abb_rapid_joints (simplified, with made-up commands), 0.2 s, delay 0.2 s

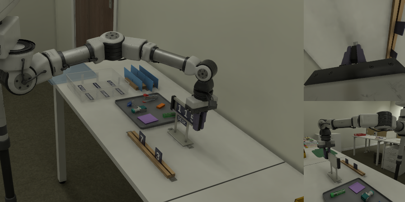R joints -35 100 99 68 77 85 33, 877 24 114, 0 1 -100, -90 -43 0, 15. Torso joints 572. Camera 571 -1238 846, 9 89 -45, 100 -7 7
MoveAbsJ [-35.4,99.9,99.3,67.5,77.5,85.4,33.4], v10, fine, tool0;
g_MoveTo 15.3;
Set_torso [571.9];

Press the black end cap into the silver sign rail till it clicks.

MoveAbsJ [-36.9,100.1,99.2,68.9,77.5,85.2,33.6], v30, fine, tool0;
g_MoveTo 0.5;
